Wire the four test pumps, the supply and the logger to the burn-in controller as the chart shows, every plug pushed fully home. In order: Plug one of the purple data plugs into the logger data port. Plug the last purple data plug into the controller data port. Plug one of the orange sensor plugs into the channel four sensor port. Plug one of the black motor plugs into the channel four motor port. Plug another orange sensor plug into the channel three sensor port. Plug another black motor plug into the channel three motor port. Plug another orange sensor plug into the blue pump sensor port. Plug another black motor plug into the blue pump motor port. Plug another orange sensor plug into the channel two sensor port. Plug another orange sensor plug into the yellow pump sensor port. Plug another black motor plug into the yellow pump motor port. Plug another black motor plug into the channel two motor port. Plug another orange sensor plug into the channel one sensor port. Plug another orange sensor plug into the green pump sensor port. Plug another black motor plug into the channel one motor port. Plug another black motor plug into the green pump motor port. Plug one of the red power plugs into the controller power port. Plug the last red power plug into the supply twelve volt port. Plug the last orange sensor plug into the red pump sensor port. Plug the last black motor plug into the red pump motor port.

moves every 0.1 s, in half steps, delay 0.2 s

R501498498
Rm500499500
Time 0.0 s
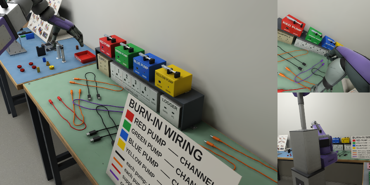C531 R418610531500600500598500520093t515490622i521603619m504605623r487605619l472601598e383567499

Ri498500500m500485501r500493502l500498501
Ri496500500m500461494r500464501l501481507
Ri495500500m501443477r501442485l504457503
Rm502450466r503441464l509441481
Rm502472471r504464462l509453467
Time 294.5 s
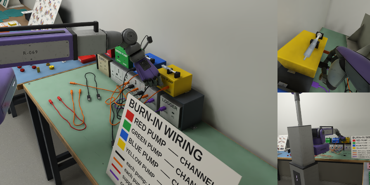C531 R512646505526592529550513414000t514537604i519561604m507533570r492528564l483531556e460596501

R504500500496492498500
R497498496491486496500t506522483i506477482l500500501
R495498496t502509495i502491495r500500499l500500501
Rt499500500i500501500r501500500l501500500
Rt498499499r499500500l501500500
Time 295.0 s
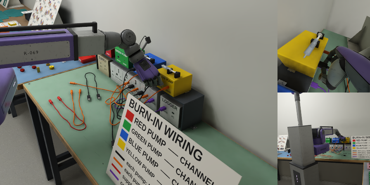C531 R511646505526593527555509417000t516536604i519561604m507533570r492528564l483531556e458596501

Ri500501500r499500500
R499500497500498500500t499499499
Rt499497500i499502500
Rt500493500i499505500m500500505r500500503l500500503
Rt502494500i499505500m500501511r500499505l500500509
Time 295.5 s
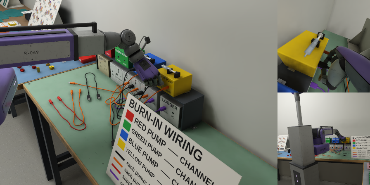C531 R511646505526593527556508417000t515534604i518563605m507533570r492528564l483531556e458596501

Ri500502500m500502511r500502509l500500507
Rt502500500m500501507r500502506l500501509
Ri500499500m499501505r500501504
Rm499501503r499501503l500501505
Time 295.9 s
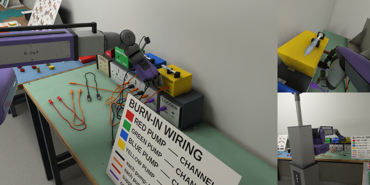C531 R511647505525593527556508418008t516528604i518568605m507533579r492528570l483530562e458596501

Rm500501503r499501503l500502504
Rm500501503l500501502
Rm500501502r500501502l500501502
R494486493m500501502
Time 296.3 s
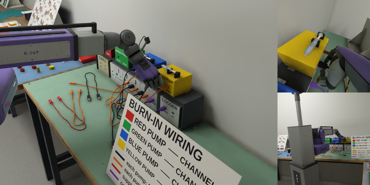C531 R511647505525593527556508418007t517529604i518568605m506535584r491531577l482532569e458596500

R485466484m500501501
R484450464m500501501
R492444437500502500500
R505458414500508500500
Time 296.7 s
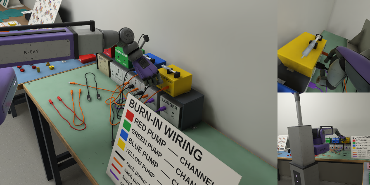C531 R509641502526593527556508418008t517529604i518567605m506536586r491531578l482532570e456592498

R515480408500520500500
R515504416498530499500t501499500
R508516435496536498500
R500520453496540498500t500499500
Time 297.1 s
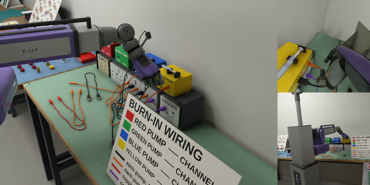C531 R511636487528593525549509413008t517529604i518567605m506536587r491531579l482532570e457588489

R496522463498540499500
R496524463498540499500
R496526461496540498500
R496526456496542498500
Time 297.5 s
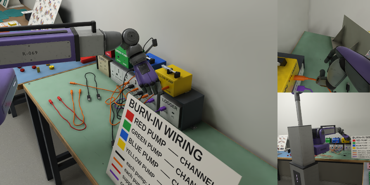C531 R512641477534593514521507403009t517528604i518567605m506536587r491531579l482532570e462592487

R497528450498542499500
R500528445498540499500
R501530443497540501500
R501530443497540501500
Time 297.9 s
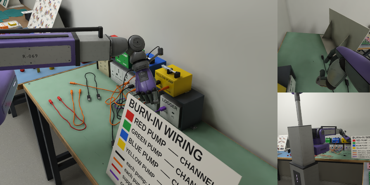C531 R512647467538593502493505400009t517528604i518567605m506536587r491531579l482532570e468598485

R500530440498540499500
R501532443498540499500
R499534446498540499500
R500534453497540501500
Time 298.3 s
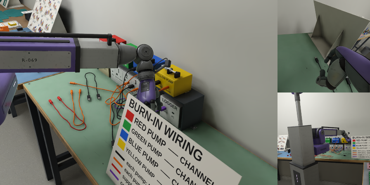C531 R512653457537592492470504405009t517528604i518567605m506536587r491531579l482532570e473602482

R498536457497540501500
R498538462496540500500
R498540466496540500500
R497544468496540500500
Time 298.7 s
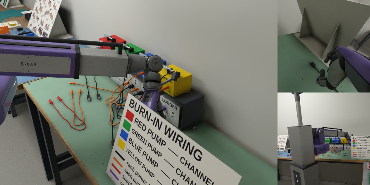C531 R512661446533592479442503418009t517528604i518567605m506536587r491531579l482532570e484611476

R498548472497538501500
R498548477497532501500
R499546484498522499500
R499534493500512500500
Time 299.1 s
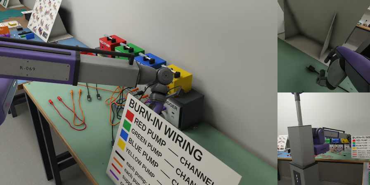C531 R511669441527592470425501434009t517528604i518567605m506536587r491531579l482532570e491617473

hold
hold
R499498497500500500500
R499498497
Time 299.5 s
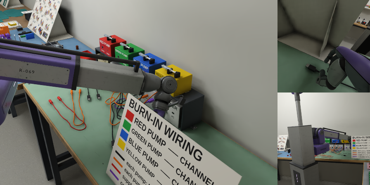C531 R511675440525591468420500440009t517528604i518567605m506536587r491531579l482532570e495624471

R500500496
R509514485
R518530471500502500500
R523546466
R519552469500502500500
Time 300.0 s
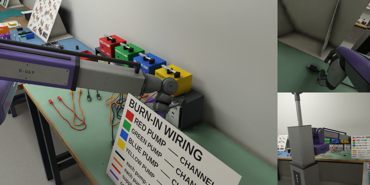C531 R512677438525591468420500440009t517528604i518567605m506536587r491531579l482532570e496625470

R512548479
R505536489
R499520497
Ri500501501
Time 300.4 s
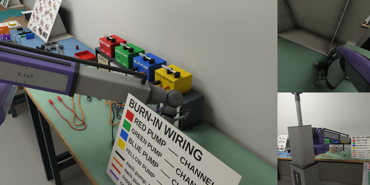C531 R516687433524591467419500441009t517528604i518567605m506536587r491531579l482532570e501633465

Rt500503501i500498501
Rt500505501i500497501
hold
Rt499504500i500497500
Ri500496500
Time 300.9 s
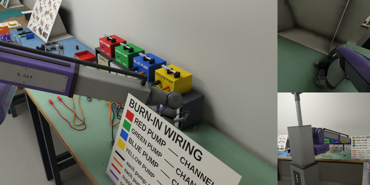C531 R516687433524591467419500441007t518529604i518566604m506536587r491531579l482532570e501635465

Rt499503500
Ri500497501
Rt498503501i500497501
Ri500496500
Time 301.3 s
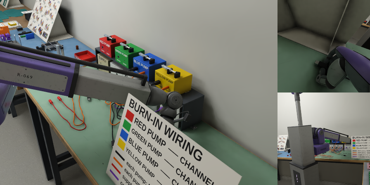C531 R516687433524591467419500441002t519532603i519562603m506536587r491531579l482532570e501635465

Rt499501500i500499500r500500499
Rt499506497i501495497m500499497r500499496l501500498
Rt500510495i502491495m500498496l502499496
Rt500511495i502490495m500498496r500499496
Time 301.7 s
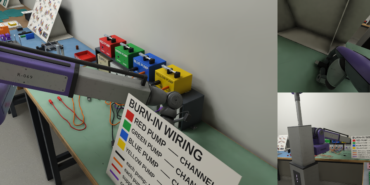C531 R516687433524591467419500441000t519533603i519561603m506536586r491531578l482532570e501635465

Rt500511496i502489495m500498496r500499496l502499496
Rt500511495m500498496r500499496l501499496
Rm500499496r500499496l501499496
Rm500499496r500499496l501499496
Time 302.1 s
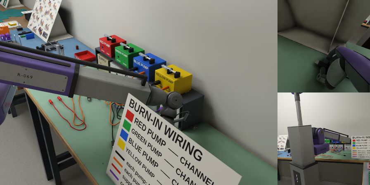C531 R516687433524591467419500441000t519534603i519560603m507534581r492530574l483531565e501635465

Rm500499496r500499496l501500497
Rm500499496r500499496l501500497
R498502499t500513493i502487492m500499496r500499496
R495484502500498500500t500517490i503483489m500500497r500500496l500501499
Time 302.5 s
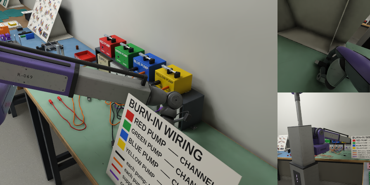C531 R516687433524591467419500441000t519535603i519560603m507532576r492529569l484530560e501635465

R491462509502492501500t500518489m500500497l500501499
R478442527503480504500t501518489i503484490m500500497r500500497l500501499
R465438546505468504500t501513492i502488493m500500497r500500496l500500499
R448442558506462507500t501509495i501492496l500500499
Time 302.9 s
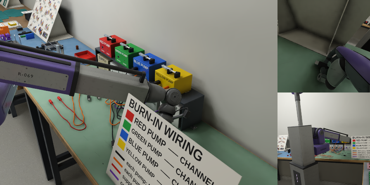C531 R515683434525592469421500438000t518535604i519559603m507532572r492529566l483531557e499632466

R437450559507460508500
R428458559508460511500t502511493i500489494m500501499l501500501
R423462559509462513500t502513492i503487493m500501500
R420468562508462515500t502515491i503485491
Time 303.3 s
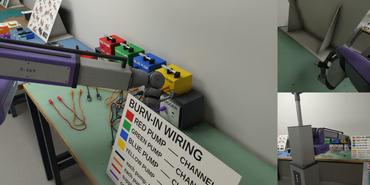C531 R503672447527594481443500418000t518535604i519560604m507532569r492528563l483531556e479619476

R420472566507462514500t502517489i502484489
R423476574507460514500t503519487i504483488
R427478580507462514500t502520487i504482488
R432484587504462515500
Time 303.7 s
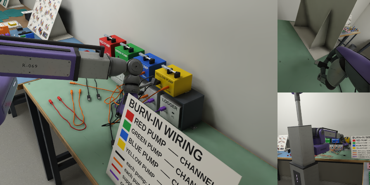C531 R489666459522597491463499407000t518535604i519560604m507533570r492528563l483531556e464613482

R436488594502462514500
R440492600502462514500
R439492602503462512500
R441494602503462512500
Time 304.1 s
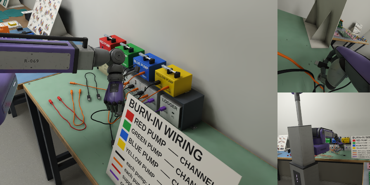C531 R475663477514599497489499401000t518535604i519560604m507533570r492528563l483531556e448609493

R441496605501462512500
R444500604501462507500
R445502607503462504500
R449504608504464500500
